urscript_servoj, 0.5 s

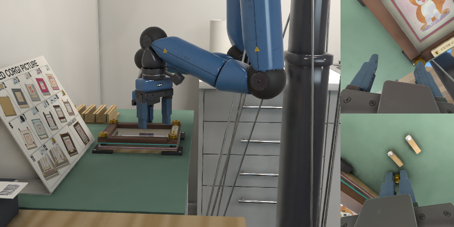R joints -12 -11 107 0 -97 42, 364 -155 18, 0 0 -100, -50 -87 0, 13. L joints -25 -15 126 0 -111 -24, 308 109 98, 0 0 -100, -76 -65 0, 70. Torso joints 739. Base. Camera 176 1348 418, 7 -97 -23, -100 -7 0
servoj([-0.2113, -0.1838, 1.8746, -0.0015, -1.6886, 0.7322]) # right
rq_move(221) # right
servoj([-0.4336, -0.2624, 2.1952, 0.0043, -1.9343, -0.4235]) # left
rq_move(65) # left
set_torso([0.739])
set_base([0.000, 0.000, 0.0000])

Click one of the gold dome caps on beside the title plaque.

servoj([-0.3621, -0.2190, 2.1081, -0.0019, -1.8883, 0.8825]) # right
rq_move(236) # right
servoj([-0.1950, -0.2356, 2.1833, 0.0001, -1.9507, -0.2910]) # left
